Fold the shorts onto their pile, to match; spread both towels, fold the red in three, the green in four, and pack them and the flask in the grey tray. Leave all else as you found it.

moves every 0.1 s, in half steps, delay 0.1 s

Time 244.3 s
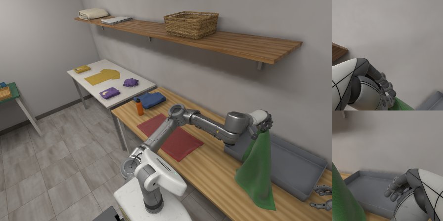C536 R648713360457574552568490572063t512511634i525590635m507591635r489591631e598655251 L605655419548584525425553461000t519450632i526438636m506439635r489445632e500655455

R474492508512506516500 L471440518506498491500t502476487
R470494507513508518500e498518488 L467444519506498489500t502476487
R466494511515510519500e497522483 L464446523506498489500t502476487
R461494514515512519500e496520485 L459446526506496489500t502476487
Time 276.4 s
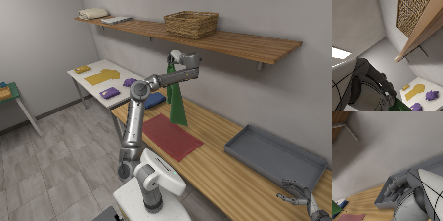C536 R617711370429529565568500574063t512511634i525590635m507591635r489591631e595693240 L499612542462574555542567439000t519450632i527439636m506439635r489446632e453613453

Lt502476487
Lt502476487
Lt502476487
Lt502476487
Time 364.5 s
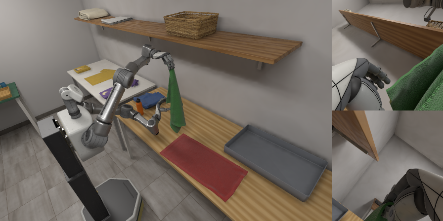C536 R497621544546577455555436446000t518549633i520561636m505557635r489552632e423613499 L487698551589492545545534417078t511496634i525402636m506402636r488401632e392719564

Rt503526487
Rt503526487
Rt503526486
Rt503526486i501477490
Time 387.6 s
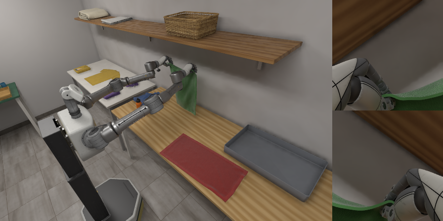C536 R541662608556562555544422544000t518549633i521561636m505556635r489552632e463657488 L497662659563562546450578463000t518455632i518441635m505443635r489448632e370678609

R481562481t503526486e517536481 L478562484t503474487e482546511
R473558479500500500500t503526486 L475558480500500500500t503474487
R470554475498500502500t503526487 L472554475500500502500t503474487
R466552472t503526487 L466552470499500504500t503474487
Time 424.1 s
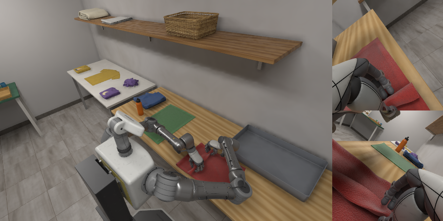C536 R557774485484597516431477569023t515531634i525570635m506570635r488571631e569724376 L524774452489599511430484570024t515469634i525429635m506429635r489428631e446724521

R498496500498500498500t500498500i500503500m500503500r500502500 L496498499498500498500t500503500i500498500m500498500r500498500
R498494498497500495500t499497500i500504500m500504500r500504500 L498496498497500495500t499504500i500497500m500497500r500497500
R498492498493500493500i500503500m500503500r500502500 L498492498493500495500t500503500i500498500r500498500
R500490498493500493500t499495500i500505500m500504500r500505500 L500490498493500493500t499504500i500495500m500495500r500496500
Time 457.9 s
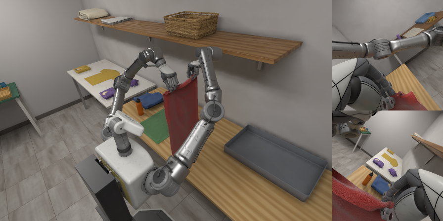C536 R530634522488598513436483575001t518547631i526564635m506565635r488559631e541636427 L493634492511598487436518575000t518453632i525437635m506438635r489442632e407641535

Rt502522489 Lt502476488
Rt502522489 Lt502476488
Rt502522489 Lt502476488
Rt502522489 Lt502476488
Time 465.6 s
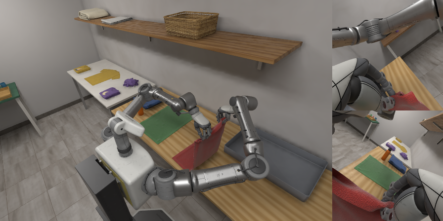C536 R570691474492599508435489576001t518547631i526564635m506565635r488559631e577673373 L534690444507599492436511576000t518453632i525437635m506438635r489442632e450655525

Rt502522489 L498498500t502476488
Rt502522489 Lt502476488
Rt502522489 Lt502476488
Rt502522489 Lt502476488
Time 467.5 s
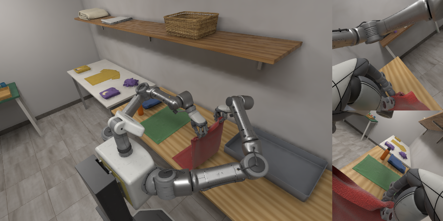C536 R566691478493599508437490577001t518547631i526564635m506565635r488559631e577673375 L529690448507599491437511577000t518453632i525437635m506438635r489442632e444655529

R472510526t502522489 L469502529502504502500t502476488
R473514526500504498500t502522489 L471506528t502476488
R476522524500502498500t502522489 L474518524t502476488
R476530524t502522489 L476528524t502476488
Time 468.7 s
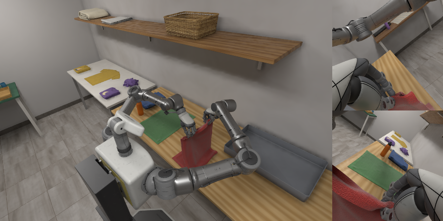C536 R552707493495600506439492579001t518547631i526564635m506565635r488559631e575680388 L514705465505600493439509579000t518453632i525437635m506438635r489442632e426665539

R478532523500500498500t502522489 L478532525502500502500t502476488
R478530525t502522489 L478532523t502476488
R478530525t502522489 L478532523t502476488
R478532523t502522489 L478532523t502476488
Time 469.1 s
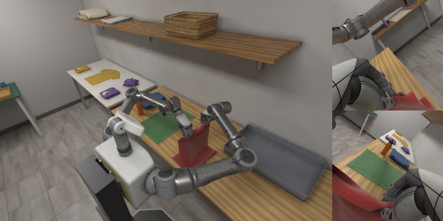C536 R548714499495600506439492579001t518547631i526564635m506565635r488559631e574684392 L510712470505600494439508579000t518453632i525437635m506438635r489442632e421669541

R478532523498500500500t502522489 L480532523502502500500t502476488
R478532523t502522489 L480532523t502476488
R478532525t502522489 L480532523502500500500t502476488
R478532523500500498500t502522489 L478532525t502476488
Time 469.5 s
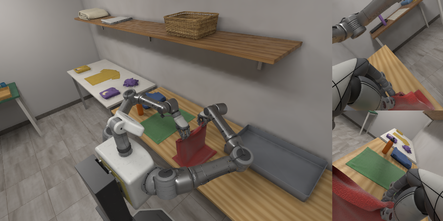C536 R544721504495600505439493579001t518547631i526564635m506565635r488559631e572688397 L506719475504600494440507580000t518453632i525437635m506438635r489442632e415674542

R478530523t502522489 L478530525t502476488e473510504
R478530523t502522489e487514530 L478532523t502476488
R480532523t502522489e487512528 L480530523502500502500t502476488
R480530523t502522489 L480532523t502476488
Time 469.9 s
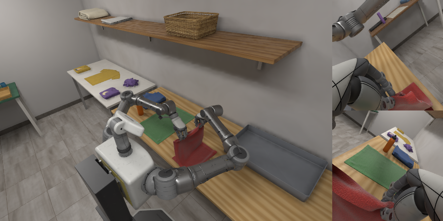C536 R540728509496600504439494579001t518547631i526563635m506565635r488559631e570691402 L502726481504600494439507579000t518453632i525437635m506438635r489442632e408676543

R480532523t502522489 L480532523t502476488
R478530525500500498500t502522489 L478530523t502476488
R478532523t502522489 L478532523502500500500t502476488
R480528521t502522489 L480530523t502476488
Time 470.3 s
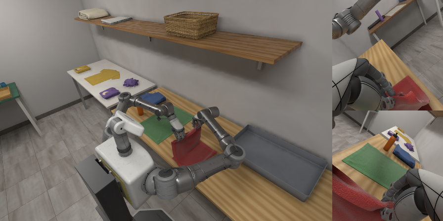C536 R536735515496600504439494579001t518547631i526563635m506565635r488559631e568694408 L498733486503600495439506579000t518453632i525437635m506438635r489442632e403679544

R485522518500502500500t502522489 L485524518t502476488
R488514512t502522489 L490514511t502476488
Rt502522489 L493506503t502476488
R498500498t502522489 Lt502476488
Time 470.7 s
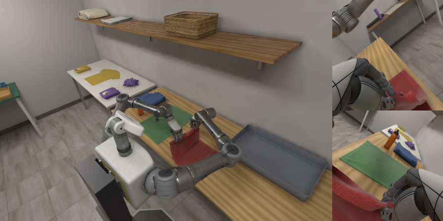C536 R532740519496600504439495579001t518547631i526563635m506565635r488559631e565697412 L495738490503600495439506579000t518453632i525437635m506438635r489442632e398682544

Rt502522489 L501498496t502476488
Rt502522489 Lt502476488
Rt502522489 Lt502476488
Rt502522489 Lt502476488
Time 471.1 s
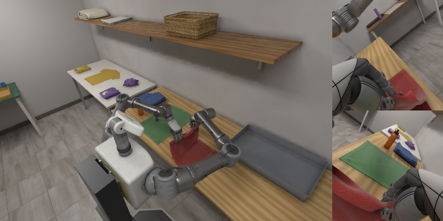C536 R532741519496600504439495579001t518547631i526563635m506565635r488559631e565697412 L495738490503600495439506579000t518453632i525437635m506438635r489442632e398682544

R501498496t502522489 L501498496t502476488
Rt502522489 Lt502476488
Rt502522489 Lt502476488
Rt502522489 Lt502476488
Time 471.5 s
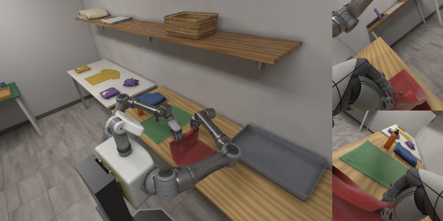C536 R533741519497600504439495579001t518547631i526563635m506565635r488559631e565697412 L495738490503600495439506579000t518453632i525437635m506438635r489442632e398682544

Rt502522489 Lt502476488
Rt502522489 Lt502476488
Rt502522489 Lt502476488
Rt502522489 Lt502476488
Rt502522489 Lt502476488
R503492492t502522489 L503492492t502476488
R508484485t502522489 L508484485t502476488
R518474477t502522489 L516472476t502476488
R524464467t502522489 L524462467t502476488
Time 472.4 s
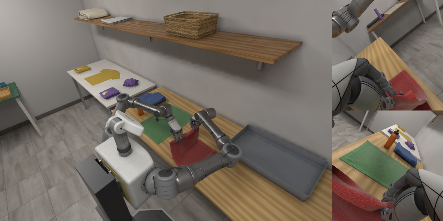C536 R533739518497600504439495579001t518547631i526563635m506565635r488559631e566696411 L496737489503600495439506579000t518453632i525437635m506438635r489442632e400681544

R528456464t502522489 L528454462t502476488
R528454462t502522489 L528452462498500498500t502476488
R526454464500498502500t502522489 L526452462t502476488
R526452464t502522489 L526452464t502476488
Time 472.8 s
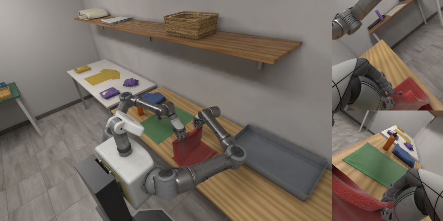C536 R539732511497600504439494579001t518547631i526563635m506565635r488559631e569693404 L501729483504600495439506579000t518453632i525437635m506438635r489442632e407678544

R526454464t502522489 L526452464t502476488
R526454464502500500500t502522489e513474472 L526450464t502476488e544474491
R526454464t502522489 L526450464498500500500t502476488e540470490
R526452466t502522489 L524452465t502476488
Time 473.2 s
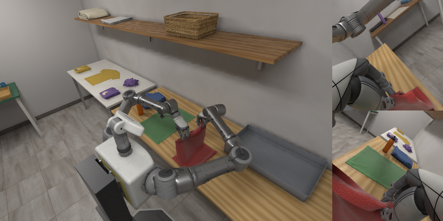C536 R544723504496600505439493579001t518547631i526563635m506565635r488559631e572688398 L507719476504600495439507579000t518453632i525437635m506438635r489442632e415673542

R526454466500500502500t502522489 L524452465498500498500t502476488
R524452467t502522489 L524450467498500498500t502476488
R524452465t502522489 L524450467498500498500t502476488
R524452467502500500500t502522489 L524450467498500498500t502476488
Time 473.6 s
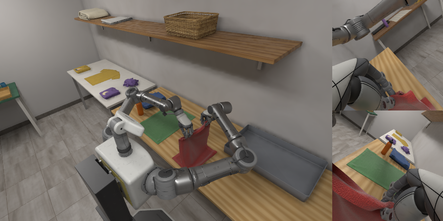C536 R550713497495600506439492579001t518547631i526563635m506565635r488559631e574683391 L512709469505600494439508579000t518453632i525437635m506438635r489442632e423668540

R524452467t502522489 L522448467t502476488
R524452467502500502500t502522489 L522448467498500498500t502476488
R524450467t502522489 L522448467t502476488
R524452467t502522489 L521448469498500498500t502476488
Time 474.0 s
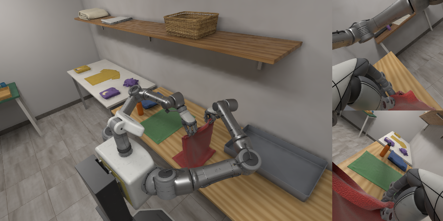C536 R555704491494600507439491579001t518547631i526564635m506565635r488559631e576679385 L517699462506600493440509579000t518453632i525437635m506438635r489442632e430662537

R519456473500500500500t502522489 L519454473t502476488
R513466480t502522489e500480488 L514464478t502476488e523480485
Rt502522489 L504482490498500500500t502476488e509488493
R493500503t502522489 L493500503t502476488e498502502
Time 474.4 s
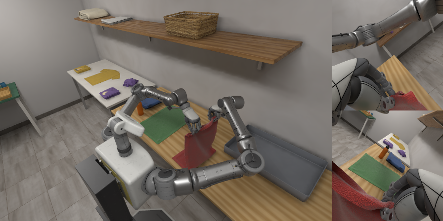C536 R560695485494600508439490579001t518547631i526564635m506565635r488559631e576675381 L522690457506599492440510579000t518453632i525437635m506438635r489442632e436657533

R485518516t502522489 L485518516500500500500t502476488
R480530525t502522489 L480530525t502476488
R477534529t502522489 L477534529502500500500t502476488
R475534528498500498500t502522489 L475534526t502476488
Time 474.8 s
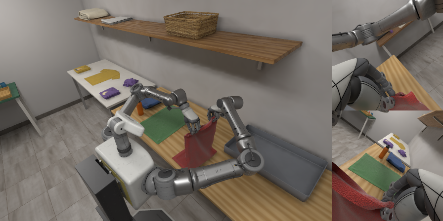C536 R558698488494600507439490579001t518547631i526564635m506565635r488559631e576676383 L520693459506599492439510579000t518453632i525437635m506438635r489442632e433659535

R475534526t502522489 L475534526t502476488
R475534526t502522489 L476536524502500502500t502476488
R477534527t502522489 L477536527t502476488
R477534527t502522489 L480536525t502476488
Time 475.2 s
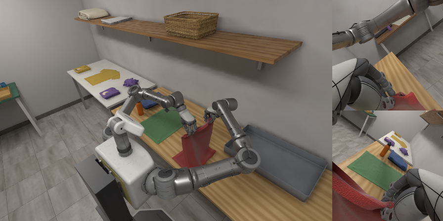C536 R554705494495600506439492579001t518547631i526564635m506565635r488559631e575679388 L516700465506600493439509579000t518453632i525437635m506438635r489442632e427663538

R478536525t502522489 L478536525502500500500t502476488
R478534525t502522489 L478536525t502476488
R480534525498500498500t502522489 L478534525t502476488
R480534525t502522489 L480534525t502476488
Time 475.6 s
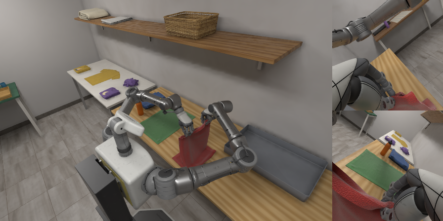C536 R549713499495600506439492579001t518547631i526564635m506565635r488559631e574684393 L512708470505600493439508579000t518453632i525437635m506438635r489442632e421668540

R478534525t502522489 L480536525502500502500t502476488e474516508
R478532525t502522489 L480536525t502476488
R478532525t502522489 L478536525t502476488
R478534525t502522489 L478536525t502476488
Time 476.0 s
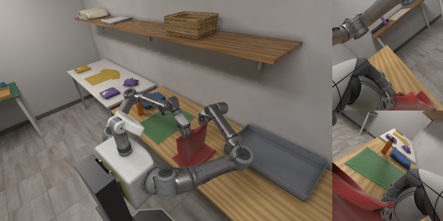C536 R545720505495600505439493579001t518547631i526563635m506565635r488559631e572687398 L508716476504600494439507579000t518453632i525437635m506438635r489442632e416672542

R478534525500502498500t502522489 L478536525502500500500t502476488
R478534525t502522489e487514532 L478534525t502476488
R478534525t502522489e487510532 L478534525t502476488
R480532525500500500500t502522489e485514532 L478534525t502476488
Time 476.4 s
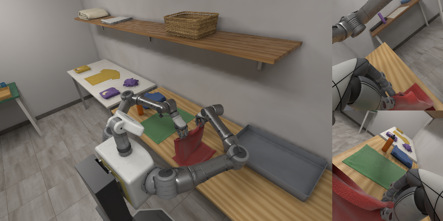C536 R541728510496600505439494579001t518547631i526563635m506565635r488559631e570691403 L503723482504600494439507579000t518453632i525437635m506438635r489442632e409676543

R478532525t502522489 L478536525t502476488
R478532525t502522489 L480534525502500500500t502476488
R478534523500500498500t502522489 L480536523t502476488
R480532523t502522489 L478534525502500502500t502476488
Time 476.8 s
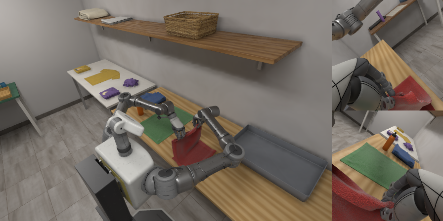C536 R537735516496600504439494579001t518547631i526563635m506565635r488559631e567694409 L499731487504600495439507579000t518453632i525437635m506438635r489442632e403680544

R480526521t502522489 L480530521t502476488
R485520516t502522489 L485522516t502476488
R491512509t502522489 L491514509t502476488
R496504501500500500500t502522489 Lt502476488
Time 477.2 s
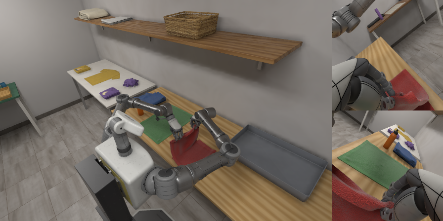C536 R533741521497600504439495579001t518547631i526563635m506565635r488559631e564697413 L495737492503600495439506579000t518453632i525437635m506438635r489442632e398683544

Rt502522489 Lt502476488
Rt502522489 Lt502476488
Rt502522489 Lt502476488
Rt502522489 Lt502476488
Rt502522489 Lt502476488
Rt502522489 Lt502476488
Rt502522489 Lt502476488
R503492492t502522489 L503492492t502476488
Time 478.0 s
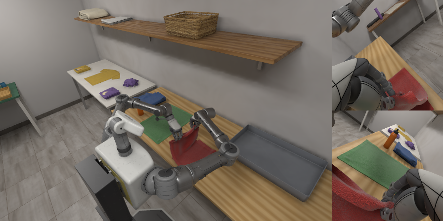C536 R533742521496600504439495579001t518547631i526563635m506565635r488559631e563697414 L495738493503600495439506579000t518453632i525437635m506438635r489442632e398683544

R510484485t502522489e502500500 L510484485t502476488e518490501
R520470477t502522489e510486487 L520472475t502476488
R528458466t502522489e518474475 L527462468t502476488
R532450463t502522489 L532454463500500498500t502476488
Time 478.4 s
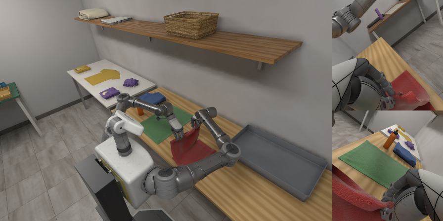C536 R535738519497600504439495579001t518547631i526563635m506565635r488559631e565696412 L498735490503600495439506579000t518453632i525437635m506438635r489442632e400681544

R533450461t502522489 L533452461t502476488
R530452462t502522489 L531452460t502476488
R530450462500500502500t502522489 L530452462498500500500t502476488
R530448464t502522489 L530452464t502476488
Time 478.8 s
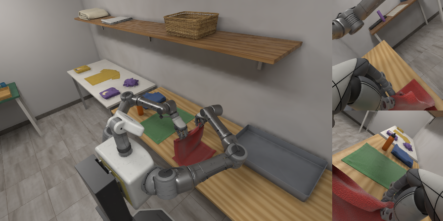C536 R542728511497600505439494579001t518547631i526563635m506565635r488559631e569691405 L504725482504600495439506579000t518453632i525437635m506438635r489442632e409678543

R530448464t502522489 L528452464t502476488
R528448464502500500500t502522489 L528452464498500498500t502476488e544474489
R528448464t502522489 L528450462t502476488
R528448462t502522489 L528450464t502476488
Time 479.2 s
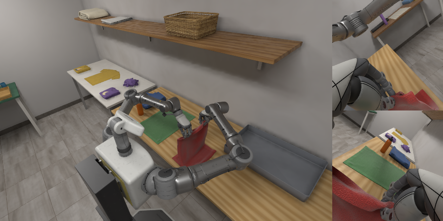C536 R548718504496600506439493579001t518547631i526563635m506565635r488559631e572686398 L511716475504600494439507579000t518453632i525437635m506438635r489442632e418673542

R528448464500500502500t502522489 L526450464t502476488
R526448464t502522489 L526450466498500498500t502476488
R528448464502500502500t502522489 L526448466t502476488
R526446466t502522489 L526448466498500498500t502476488
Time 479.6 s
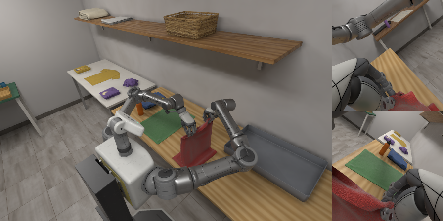C536 R554707497495600506439492579001t518547631i526563635m506565635r488559631e574681392 L517705468505600493439508579000t518453632i525437635m506438635r489442632e426667539

R526446466t502522489e504472478 L524448463t502476488
R524446465500500500500t502522489e503470482 L524448465498500498500t502476488
R524446465502500500500t502522489e503474482 L522448467498500498500t502476488
R521452471t502522489 L519454471t502476488
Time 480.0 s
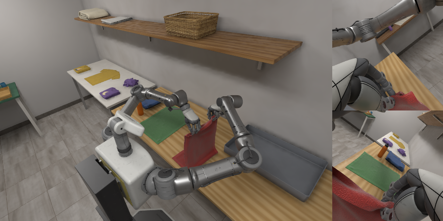C536 R560697490494600507439491579001t518547631i526564635m506565635r488559631e576676386 L523695461506600492439510579000t518453632i525437635m506438635r489442632e434662535

R514462478t502522489 L514464476498500498500t502476488
Rt502522489 Lt502476488
R493500503t502522489 L493500505t502476488
R483518518t502522489 L483518518500500500500t502476488
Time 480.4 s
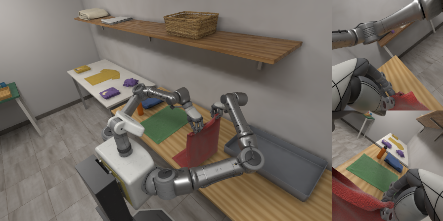C536 R563691486494599508439490579001t518547631i526564635m506565635r488559631e576672383 L525689457507599492439511579000t518453632i525437635m506438635r489442632e438658532

R475530526t502522489 L476530524t502476488e475516514
R471536528498500500500t502522489 L473536528t502476488
R471536528t502522489 L473536528502500502500t502476488
R471536528t502522489 L472538526t502476488
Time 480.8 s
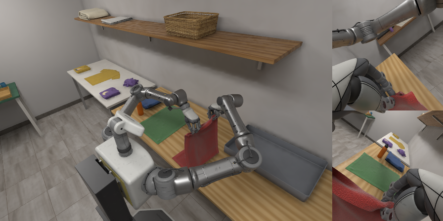C536 R559697491494600507439491579001t518547631i526564635m506565635r488559631e575675386 L521696463507599492439511579000t518453632i525437635m506438635r489442632e433661535

R473536526500500498500t502522489 L473538526t502476488
R473538526498500498500t502522489 L473538526502502500500t502476488
R473538526t502522489 L473536528t502476488
R473538526t502522489 L473536526502500502500t502476488
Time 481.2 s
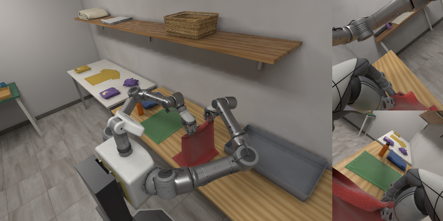C536 R554705497495600506439492579001t518547631i526563635m506565635r488559631e574679391 L516704468506600493440509579000t518453632i525437635m506438635r489442632e427666538

R473536526t502522489e494514527 L475538526t502476488
R475536526500500498500t502522489 L476538524502500502500t502476488
R476536524t502522489 L476538524t502476488
R476534521t502522489 L478534523502500500500t502476488
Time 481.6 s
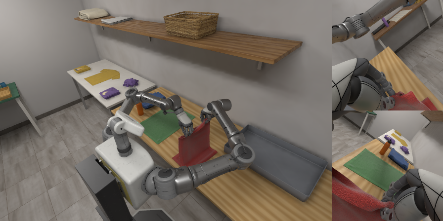C536 R549713503495600505439493579001t518547631i526563635m506565635r488559631e573682396 L511712474504600494440508579000t518453632i525437635m506438635r489442632e420670541

R483524516500500500500t502522489 L483526516t502476488
R491514509t502522489 L489514508t502476488
Rt502522489 Lt502476488
R498500498t502522489 Lt502476488
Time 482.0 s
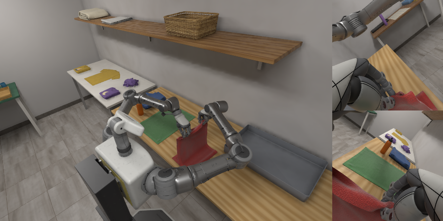C536 R546718506495600505439493579001t518547631i526563635m506565635r488559631e572685399 L508717477505600494439507579000t518453632i525437635m506438635r489442632e416674542

Rt502522489 Lt502476488
R498498498t502522489 Lt502476488
Rt502522489 Lt502476488
Rt502522489 Lt502476488
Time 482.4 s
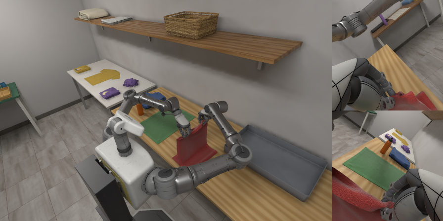C536 R546718506495600505439493579001t518547631i526563635m506565635r488559631e572685399 L508717477504600494439507579000t518453632i525437635m506438635r489442632e416674542

Rt502522489 Lt502476488
Rt502522489 Lt502476488
Rt502522489 Lt502476488
Rt502522489 Lt502476488
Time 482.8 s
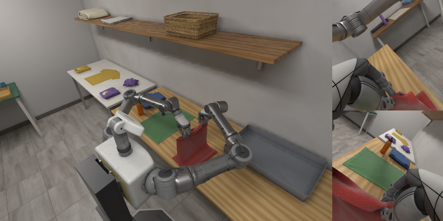C536 R546718506495600505439493579001t518547631i526563635m506565635r488559631e572685399 L508717477504600494439507579000t518453632i525437635m506438635r489442632e416674542

Rt502522489 Lt502476488
Rt502522489 Lt502476488
Rt502522489 Lt502476488
Rt502522489 Lt502476488
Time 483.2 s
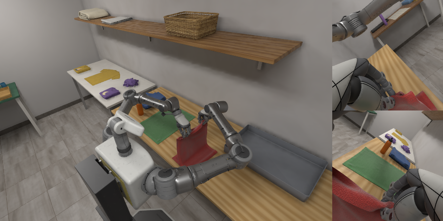C536 R546718506495600505439493579001t518547631i526563635m506565635r488559631e572685399 L508717477504600494439507579000t518453632i525437635m506438635r489442632e416674542

Rt502522489 Lt502476488
Rt502522489 Lt502476488
Rt502522489 Lt502476488
Rt502522489 Lt502476488
Rt502522489 Lt502476488
R496502499t502522489 L496502501t502476488e496498501
R491508505t502522489 L491508505t502476488
R486516510t502522489 L487516508t502476488
R481522515t502522489 L482526513t502476488
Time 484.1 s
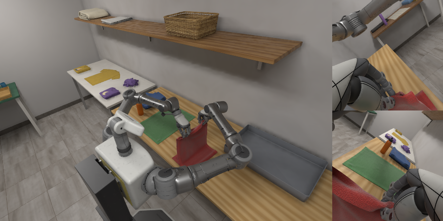C536 R546719506495600505439493579001t518547631i526563635m506565635r488559631e572685400 L508717478504600494439507579000t518453632i525437635m506438635r489442632e415673542

R479528519t502522489 L479530519t502476488
R479530519t502522489 L478530521t502476488
R479528519t502522489 L479530519t502476488
R479526519t502522489 L479528519t502476488
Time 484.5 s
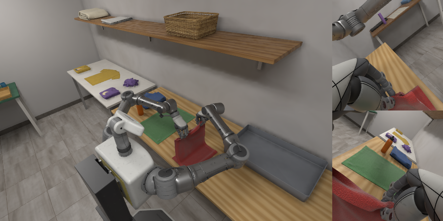C536 R542725510495600505439493579001t518547631i526563635m506565635r488559631e570689403 L504723482504600494439508579000t518453632i525437635m506438635r489442632e410677543

R479526519t502522489 L479528519t502476488
R477528519500500498500t502522489 L478528521t502476488
R478528521t502522489 L478528521502500500500t502476488
R476528521t502522489 L478528521t502476488
